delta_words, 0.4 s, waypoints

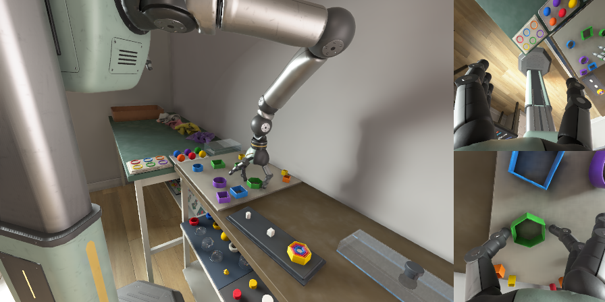R 129 408 722, -1 100 1, -82 -2 57, 67, tips 0 -43 145, 23 102 129, 0 41 146, -23 102 129. L -377 -6 885, 0 100 0, 97 0 -24, 126, tips 0 76 145, 23 -74 147, 0 -74 147, -23 -74 147. Camera 435, 2 36 93, 100 -4 0

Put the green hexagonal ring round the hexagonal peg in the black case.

R right 1 close 9t500505500i500500500m500495500r500500500 L right 0 tipaway 0
